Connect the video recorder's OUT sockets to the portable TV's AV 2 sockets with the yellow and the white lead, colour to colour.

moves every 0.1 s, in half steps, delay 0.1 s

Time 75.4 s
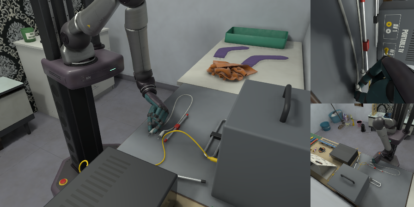C531 R495626416468567433590499456000t515536624i516557626m507544569r490540561l479540555e480508427

Rm500500497r500501497l500501498
R496500501
R496490501m500500497r500501498l500501498
R494476498
R486452491500494500500t502510497i502488496m500501498r500501498l500501498
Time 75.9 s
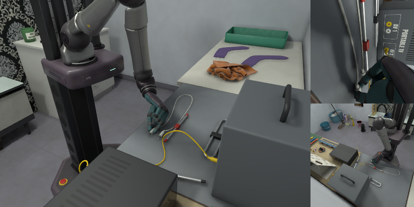C531 R494625416468567433590499456000t515536624i516557626m507544565r490541558l478541552e479507427

R476434482501486498500t501507498i501492497e436426497
R456436465501472496500t501506498i501493498m500501500r499501500l500500501e417424484
R437448449502462494500m500500502r499500502e403434467
R422462440502454492500m500499502l501499502e395448454
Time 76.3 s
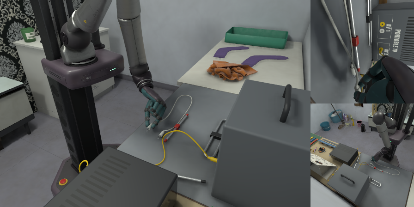C531 R491617412474568431593499464001t515535625i516557626m507545564r490542557l478541552e468496426

R415470438502450492500t501507498r500500502e384456449
R412474439502448492500e372462447
R412476439502446492500t501509498i501491497
R414478439504448493500t501510497i502490496m500500499r500501499l500500499
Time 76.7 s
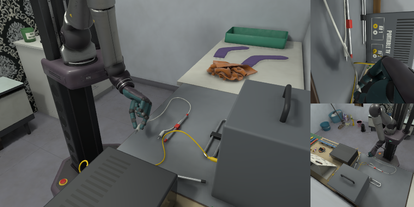C531 R479612402496569427599495489001t515535624i516557626m507544566r490542559l479541553e450489418

R414480439504448493500t501512497i502488496m500501498r500501498
R413482437502448492500t501513496i502487496l500501498
R410484434502446492500m500501498r500501498
R408486433502446494500i502486495
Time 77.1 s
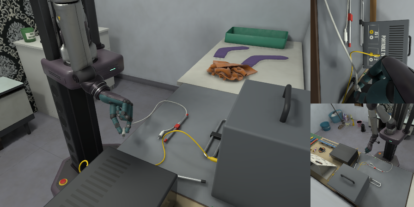C531 R468609392518569430598490516000t515536625i516557626m507545564r490543557l478541552e429485415

R404488432502446494500
R404490432502446494500
R405492430504444495500
R406496431504444495500t502511496i502488496
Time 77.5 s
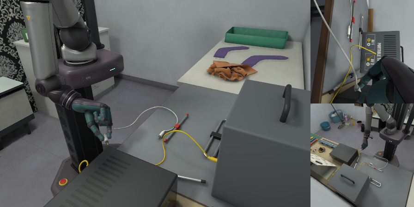C531 R454606381540568438589486543000t515535625i516556626m507545563r490543556l478542551e418487412

R408498431504446495500t502510497i502490497
R414502433504448495500t501509497i501491497
R422504434504448495500t501507498i501493498m500499501
R439514435502450494500m500499502r500499501l501499501
